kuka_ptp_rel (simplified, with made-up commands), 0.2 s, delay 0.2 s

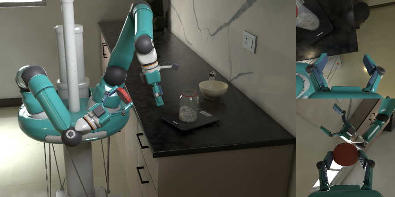R joints -17 69 70 93 98 -92, 501 177 238, -33 83 45, -62 -55 56, 70. L joints -2 8 107 -39 68 -85, 426 334 183, 5 27 -96, 98 -20 0, 96. Torso joints 509. Camera 1849 2 770, -91 18 -37, 19 98 0

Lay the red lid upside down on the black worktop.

R: PTP_REL {A1 -0.89, A2 3.25, A3 -0.39, A4 7.59, A5 1.61, A6 0.68}
R: GRIP(61.2)
L: PTP_REL {A1 1.48, A2 0.82, A3 -3.66, A4 5.97, A5 0.70, A6 -6.12}
